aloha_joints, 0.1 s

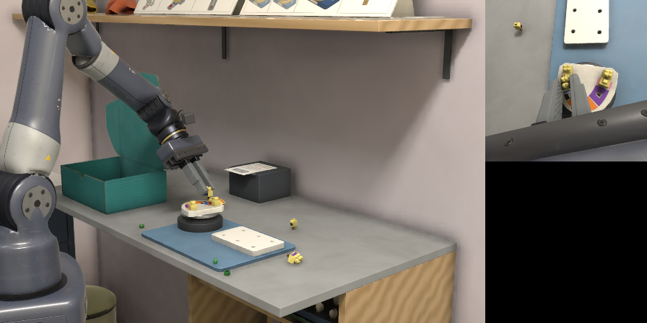R joints -36 23 101 -46 63 -69, 453 107 89, 40 -51 -76, -78 -63 1, 13. Torso joints 478. Camera 72 -1333 480, 30 93 -22, 95 -31 0
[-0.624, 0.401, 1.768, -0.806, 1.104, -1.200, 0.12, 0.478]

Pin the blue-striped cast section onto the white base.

[-0.620, 0.401, 1.769, -0.801, 1.097, -1.203, 0.08, 0.478]
